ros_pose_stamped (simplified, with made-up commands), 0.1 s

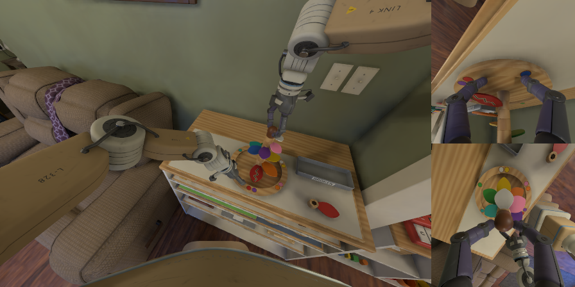R 472 -202 281, 0 0 -100, -100 -10 0, 28, tips 0 -22 145, 0 23 146. L 419 -102 50, 23 -44 -87, 88 47 0, 61, tips 0 41 146, 0 -37 146. Base. Head 0 49. Camera 95 0 634, 66 0 -75, 0 -100 0
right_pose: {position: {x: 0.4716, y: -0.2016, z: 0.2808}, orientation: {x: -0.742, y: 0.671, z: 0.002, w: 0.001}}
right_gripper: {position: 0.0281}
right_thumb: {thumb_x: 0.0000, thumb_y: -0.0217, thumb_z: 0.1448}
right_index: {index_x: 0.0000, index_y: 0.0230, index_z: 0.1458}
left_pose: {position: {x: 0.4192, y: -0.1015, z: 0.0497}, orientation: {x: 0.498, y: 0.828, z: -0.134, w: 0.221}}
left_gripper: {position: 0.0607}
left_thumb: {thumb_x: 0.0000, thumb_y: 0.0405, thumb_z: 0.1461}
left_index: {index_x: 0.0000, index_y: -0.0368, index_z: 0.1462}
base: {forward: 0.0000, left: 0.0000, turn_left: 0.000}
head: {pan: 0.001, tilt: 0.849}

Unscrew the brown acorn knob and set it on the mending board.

right_pose: {position: {x: 0.4733, y: -0.2048, z: 0.2816}, orientation: {x: -0.890, y: 0.456, z: 0.000, w: 0.004}}
right_gripper: {position: 0.0132}
right_thumb: {thumb_x: 0.0000, thumb_y: 0.0055, thumb_z: 0.1321}
right_index: {index_x: 0.0000, index_y: -0.0172, index_z: 0.1241}
left_pose: {position: {x: 0.4190, y: -0.1015, z: 0.0482}, orientation: {x: 0.498, y: 0.829, z: -0.133, w: 0.220}}
left_gripper: {position: 0.0640}
left_thumb: {thumb_x: 0.0000, thumb_y: 0.0435, thumb_z: 0.1461}
left_index: {index_x: 0.0000, index_y: -0.0398, index_z: 0.1462}
base: {forward: 0.0001, left: 0.0000, turn_left: 0.000}
head: {pan: 0.002, tilt: 0.848}
